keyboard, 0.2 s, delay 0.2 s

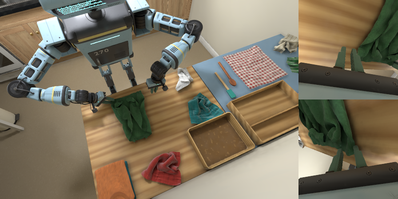R -319 879 464, 59 77 24, -72 64 -28, 28. L -12 807 494, -16 99 -5, -92 -17 -37, 14. Base. Camera 1704, -4 88 47, 100 5 0

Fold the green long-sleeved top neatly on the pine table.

R> d1 s1
